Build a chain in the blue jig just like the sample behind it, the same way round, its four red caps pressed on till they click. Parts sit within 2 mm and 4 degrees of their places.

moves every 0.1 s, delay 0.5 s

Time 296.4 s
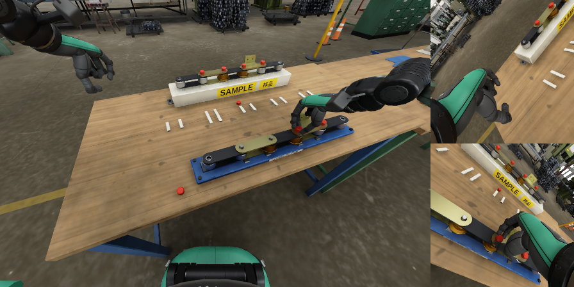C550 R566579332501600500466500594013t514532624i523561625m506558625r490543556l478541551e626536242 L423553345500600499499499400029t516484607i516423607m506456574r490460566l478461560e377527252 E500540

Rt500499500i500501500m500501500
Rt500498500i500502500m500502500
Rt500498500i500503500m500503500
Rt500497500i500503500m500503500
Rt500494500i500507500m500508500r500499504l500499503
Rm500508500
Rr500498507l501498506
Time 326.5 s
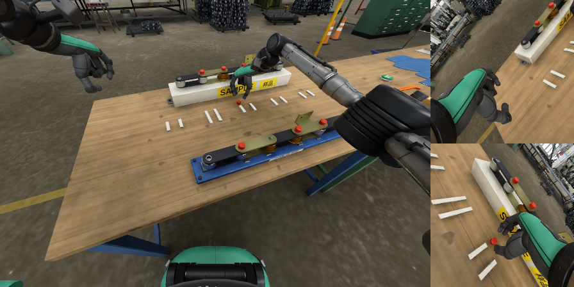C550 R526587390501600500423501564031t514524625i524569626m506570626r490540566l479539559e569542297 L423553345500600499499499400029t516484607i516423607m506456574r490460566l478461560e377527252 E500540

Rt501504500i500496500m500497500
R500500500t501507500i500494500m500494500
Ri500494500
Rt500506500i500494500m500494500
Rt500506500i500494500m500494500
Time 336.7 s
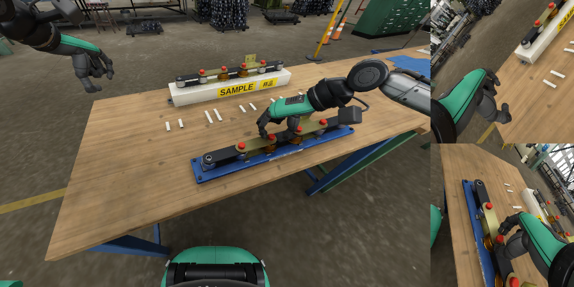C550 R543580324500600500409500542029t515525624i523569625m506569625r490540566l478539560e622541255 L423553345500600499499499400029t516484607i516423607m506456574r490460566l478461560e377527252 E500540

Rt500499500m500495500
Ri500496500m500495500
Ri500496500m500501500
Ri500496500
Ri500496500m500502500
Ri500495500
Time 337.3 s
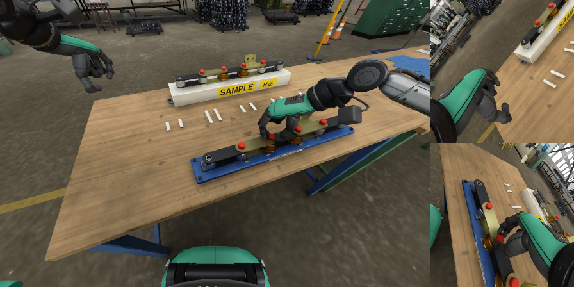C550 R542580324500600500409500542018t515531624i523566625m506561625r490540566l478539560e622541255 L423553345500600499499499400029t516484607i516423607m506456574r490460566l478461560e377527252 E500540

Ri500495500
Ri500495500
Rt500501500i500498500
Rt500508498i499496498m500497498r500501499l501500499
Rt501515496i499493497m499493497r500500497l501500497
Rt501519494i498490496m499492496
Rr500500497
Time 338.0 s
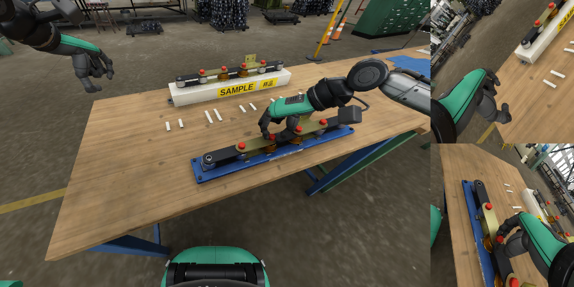C550 R542579324500600500409500542016t515529624i524559626m506561625r490540566l478539560e622541255 L423553345500600499499499400029t516484607i516423607m506456574r490460566l478461560e377527252 E500540

Rm500493498r500500497l501501497
hold
Rr500500497
Rm500493497r500501497l500500498
R501500500
R501499500r500501497l500500498
R501497500
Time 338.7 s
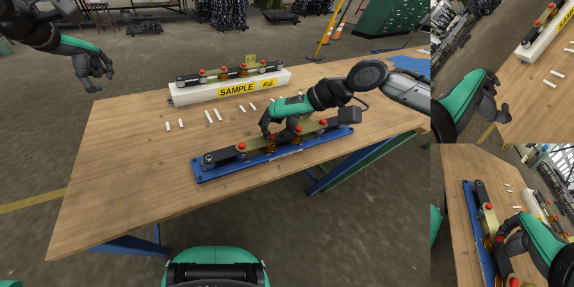C550 R542580324500600500409500542012t515532624i524559625m506559624r490540562l479539555e622541255 L423553345500600499499499400029t516484607i516423607m506456574r490460566l478461560e377527252 E500540

R500496500
Rr500501499l500501499
hold
hold
Rr499501499l500501499
hold
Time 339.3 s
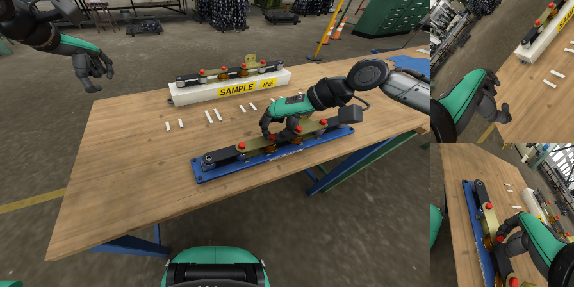C550 R543579324501600499409501542012t515533624i524559625m506559625r490541558l479540552e622541255 L423553345500600499499499400029t516484607i516423607m506456574r490460566l478461560e377527252 E500540

hold
Rt501508498i499495499m500496499
Rt499500500i500499500m500499500r501500500l500499501
Rt500499500i500501500m500501500
Rt500499500i500502500m500502500
Rt500498499i500502499m500502499
Rt500498500i500503500m500503500
Rt500493500i500509500m500508500r500499504l501499502
Rt500495500l501499505
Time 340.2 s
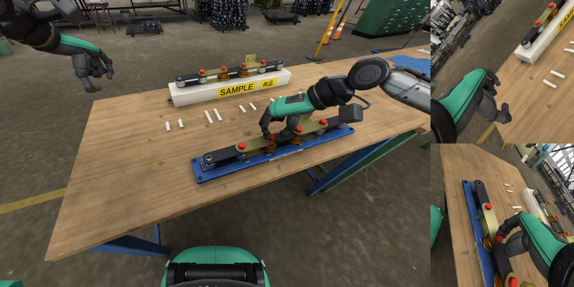C550 R542579324501600499409501542014t515531624i524560626m506560625r490542556l478541551e621541255 L423553345500600499499499400029t516484607i516423607m506456574r490460566l478461560e377526252 E500540

Rt500496500r500497505
Rm500502500r499499505
Rr499500504l500500502
Rr500501503l500500502
Rr500500502
Rr500500502l500500502
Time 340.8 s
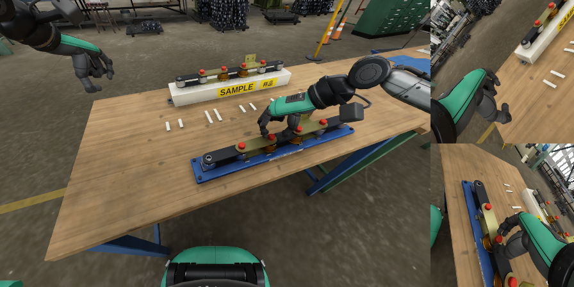C550 R543578324501600499409501542028t515525624i524568626m506568625r491541559l478540554e621541255 L423553345500600499499499400029t516484607i516423607m506456574r490460566l478461560e377527252 E500540

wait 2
R501491500
R502482500500501500500t500497500i500503500m500503500
R504475502500504500500t500491500i500508500m500509500
R508473505500508500500t500486500i500513500m500514500
R514476508500512500500t500483500i500516500m500517500e503489495
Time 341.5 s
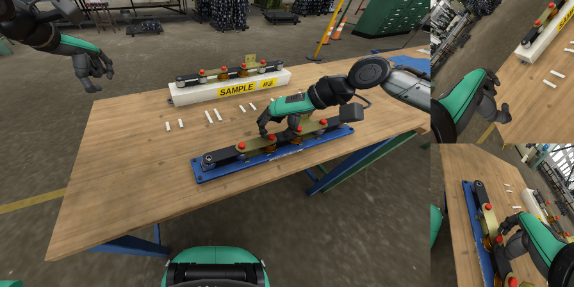C550 R543579324501600499409501542031t515524624i524570626m506569625r490540566l478540559e621541255 L423553345500600499499499400029t516484607i516423607m506456574r490460566l478461560e377527252 E500540

R518481510500516500500
R520485512501518500500
R520487512501518500500
R521487513500518500500
R521488513500519500500
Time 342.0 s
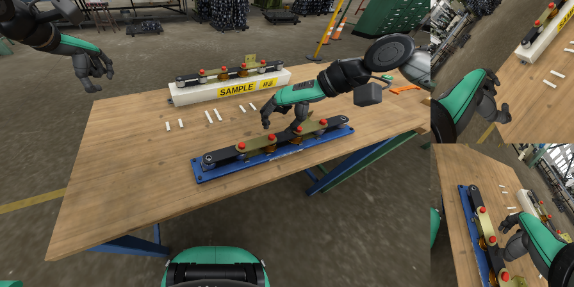C550 R544569325500600499412501548046t515516624i524577626m507578625r490540566l478540559e622539256 L423553345500600499499499400029t516484607i516423607m506456574r490460566l478461560e377527252 E500540

R520488512500519500500
R520487512500519500500
R521487512501519499500
R521488512501518499500
R520488512501518500500
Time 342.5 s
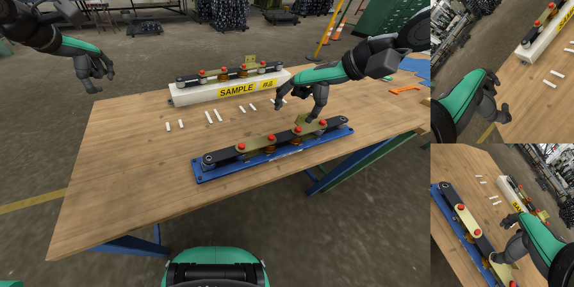C550 R555562331500600500431500572070t515504624i524589626m507589625r490540566l478540559e623535252 L423553345500600499499499400029t516484607i516423607m506456574r490460566l478461560e377527252 E500540

R519489512500517500500
R516492510500515500500
R513497508500512499500
R509504506500509499500
R506508504500505500500
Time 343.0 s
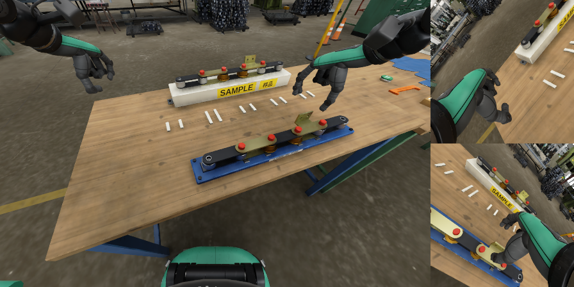C550 R566555338500600500460500592070t515504624i524589626m507589625r490540566l478540559e624534252 L423553345500600499499499400029t516484607i516423607m506456574r490460566l478461560e377527252 E500540

R503507501500502500500
hold
hold
hold
hold
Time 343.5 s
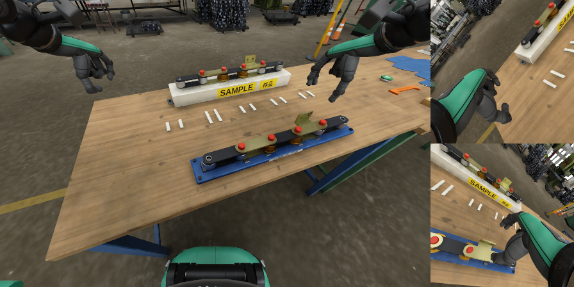C550 R574553343500600500484500599070t515504624i524589626m507589625r490540566l478540559e623533253 L423553345500600499499499400029t516484607i516423607m506456574r490460566l478461560e377527252 E500540

hold
hold
hold
hold
hold
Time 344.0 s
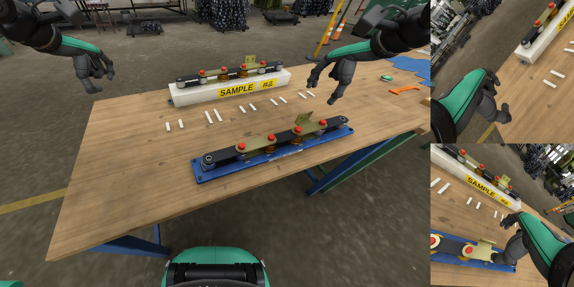C550 R574555343500600500486500599070t515504624i524589626m507589625r490540566l478540559e623534253 L423553345500600499499499400029t516484607i516423607m506456574r490460566l478461560e377527252 E500540

hold
hold
hold
hold
hold
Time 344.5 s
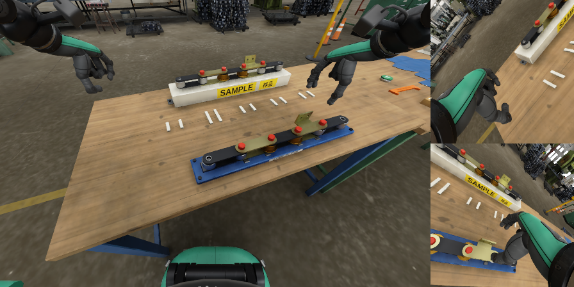C550 R574555343500600500486500599070t515504624i524589626m507589625r490540566l478540559e623534253 L423553345500600499499499400029t516484607i516423607m506456574r490460566l478461560e377527252 E500540

done
